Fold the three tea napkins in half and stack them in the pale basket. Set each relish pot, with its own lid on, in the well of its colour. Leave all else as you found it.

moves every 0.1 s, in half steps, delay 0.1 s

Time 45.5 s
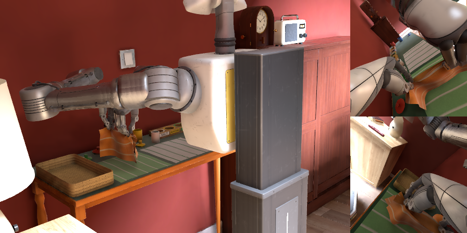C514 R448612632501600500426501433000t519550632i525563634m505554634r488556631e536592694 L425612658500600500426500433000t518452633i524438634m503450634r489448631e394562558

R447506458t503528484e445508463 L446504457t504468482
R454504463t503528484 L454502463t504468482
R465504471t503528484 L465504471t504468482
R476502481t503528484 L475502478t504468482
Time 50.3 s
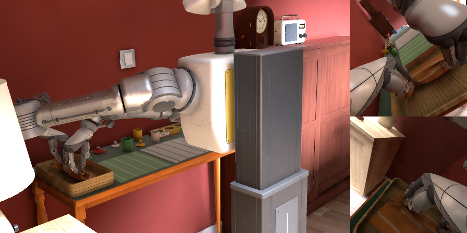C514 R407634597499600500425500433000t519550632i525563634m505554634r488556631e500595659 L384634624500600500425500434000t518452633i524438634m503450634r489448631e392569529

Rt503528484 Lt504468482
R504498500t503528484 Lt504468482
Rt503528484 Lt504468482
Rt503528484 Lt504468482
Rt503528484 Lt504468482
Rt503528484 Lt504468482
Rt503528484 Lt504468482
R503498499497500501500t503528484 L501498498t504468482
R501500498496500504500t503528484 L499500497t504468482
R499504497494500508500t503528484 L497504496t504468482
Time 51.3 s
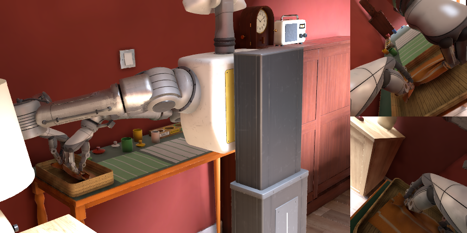C514 R408634597499600499425499433000t519550632i525563634m505554634r488556631e501595660 L384634624500600500425500434000t518452633i524438634m503450634r489448631e392569529

R498506495491502509500t503528484 L496506494t504468482
R496510494490502511500t503528484 L495508493t504468482
R496512494488500514500t503528484 L493510492501498503500t504468482
R496514494488500514500t503528484 L496512491t504468482
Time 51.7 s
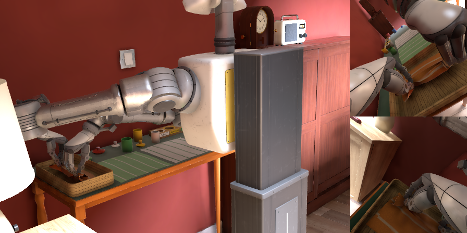C514 R406636596492599493425489434000t519550632i525563634m505554634r488556631e503599660 L382636623500600500425500434000t518452633i524438634m503450634r489448631e392570529

R498514495487500513500t503528484 L496514491t504468482
R500516496488500514500t503528484 L495514493500500500500t504468482
R499516497488500514500t503528484 L496516496t504468482
R501516498489500512500t503528484 L497514496t504468482
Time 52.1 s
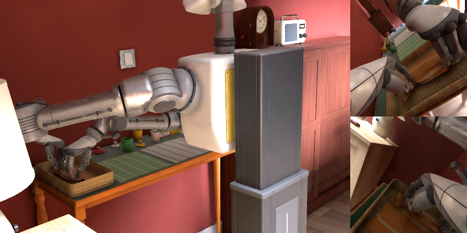C514 R405640595482597484427476436000t519550632i525562634m505554634r488556631e508607659 L381640621500600500425500433000t518452633i524438634m503450634r489448631e393571528

R501514498491500509500t503528484 L498512495t504468482
R504512497494500508500t503528484 L500510496t504468482
R504508497495500506500t503528484 L499508497t504468482
R503506499t503528484 L501504498t504468482
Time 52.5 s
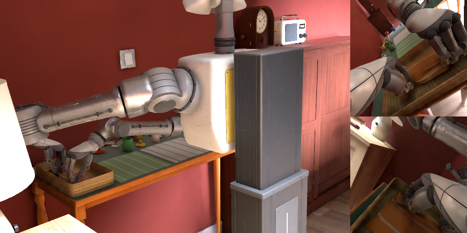C514 R404643594475594478429467438000t519550632i525562633m505554634r488556631e512612658 L380643620500600500425500433000t518452633i524438634m503450634r489448631e393573528

R502500501499500502500t503528484 Lt504468482
Rt503528484 Lt504468482
Rt503528484 Lt504468482
Rt503528484 Lt504468482
Rt502523488i497488496m501493497r500501500 Lt503473486i499514495m503506497r500497501
Rt500507496i498496499m501502499r500506500 Lt500490495i500506498m503496500r500495500
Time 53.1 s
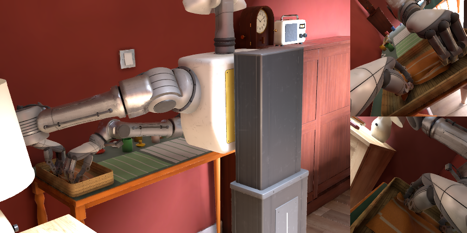C514 R404643594474594477430466438000t519550632i525562633m505554634r488556631e513613658 L380643620500600500425500433000t518452633i524438634m503450634r489448631e393573528

Rt498489501i500503501m501511500r500509500 Lt498509500i500497501m502488501r500483503
Rt497483502i501504501m501514501r500509500 Lt497515501i500495501m501488500r500489500
R503498499t497482503i501505502m501513502r500507500 Lt497519502i500494501m501485501r500492499
Rt498490502i500503501m500505501 Lt498511502i500496501m501491501r500497498
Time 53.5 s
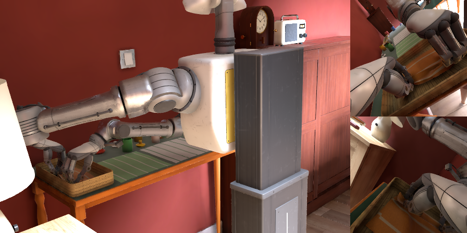C514 R404643594475594477430466438006t517542633i525565634m506563634r488564631e513613658 L380643620500600500425500433004t517458633i524436635m506440635r489435633e393573528

Rt500497501m500501500 Lt499503500i500499500m500496500
Lt500499500
Lm500501500
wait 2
R503490499501500498500r500501500 L503488499r500499500
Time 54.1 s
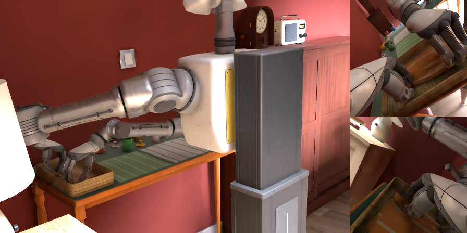C514 R404643594475594477430466438018t516533634i525568635m506568635r488568631e513613658 L380643620500600500425500433019t516467634i525432635m507432635r489432631e393573528

R503478499504500497500t500498500i500501500m500501500 L503476499t500501500i500499500m500499500
R501464498506500496500t500499500r500501500 L501462498e496482504
R501456498508500493500i500501500r500501500 L503456499t500502500i500498500m500498500r500498500e495478506
R503452499510498489500t500499500i500501500m500501500r500501500 L504450500t500501500e496480504
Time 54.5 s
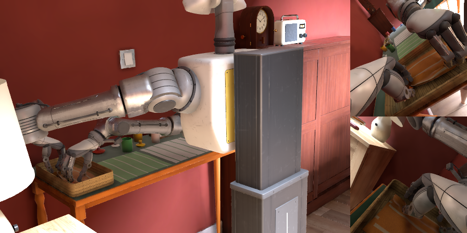C514 R404639594476595479429469437020t515532634i525568635m506569635r488569631e511610659 L379639620500600500426500433020t516468634i525431635m507432635r489431631e393571527

R506450501510498489500i500501500m500501500r500501500 L506450501499500497500t500501500m500498500e497480501
R512450504511500488500t500498500i500502500m500502500r500502500 L511452505t500501500i500499500r500499500
R520452510512500486500t500499500m500501500 L517454511t500502500i500498500m500498500r500499500
R529456517512500486500t500498500i500502500m500502500r500502500 L526454515r500498500
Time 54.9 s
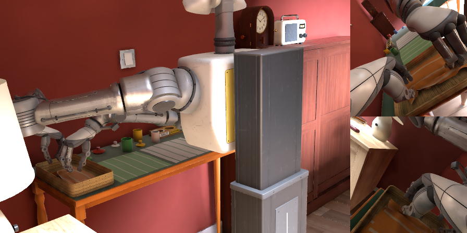C514 R405630595484598486427479435023t515531634i525570635m506570635r488570631e506601661 L380629620501600500425500433023t515469634i525430635m507430635r489429631e392566527

R536458522512500486500t500499500m500501500 L530456520
R536464522512500486500t500499500i500501500m500501500r500501500 L530466520t500501500i500499500m500499500
R532472521511500488500t500499500i500501500m500501500 L529474519r500499500
R528480516509500491500r500501500 L523480516
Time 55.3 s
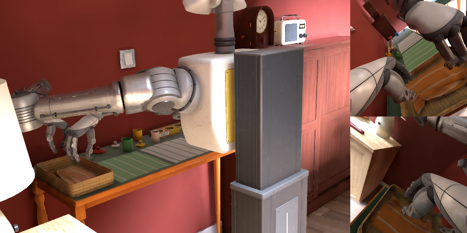C514 R412621599494600495426493434026t515530634i525572636m506572635r488572631e504593666 L386621624501600500425500433026t515471634i525428635m507428635r489427631e391562528

R521486511506500492500 L517486511
R512492506 L511492505
hold
hold
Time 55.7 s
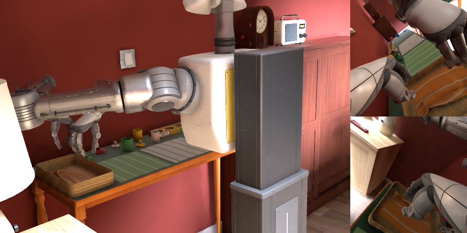C514 R416618602500600500425500433027t515529634i525572636m507573635r488573631e504589669 L389618627501600500425500433027t515471634i525428635m507428635r489427631e391562529

R503498499
R504498500 L504498500
R515498505 L516498508
R529498514t500499500i500501500m500501500 L529500519t500501500i500499500m500499500
R542498523 L544500529501500503500e499502524
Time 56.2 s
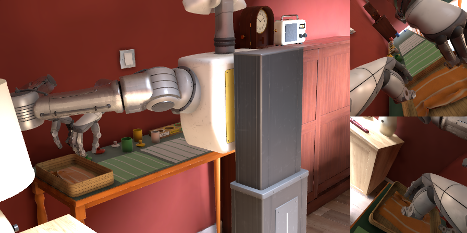C514 R417618603500600500425500433027t515529634i525572636m507573635r488573631e504590669 L390618627501600500425501433027t515471634i525428635m507428635r489427631e391562530

R554500532r500501500 L555500537t500501500r500499500e499502529
R563504534 L562500542e500506536
R566504538 L566504547
R566506538 L566506547
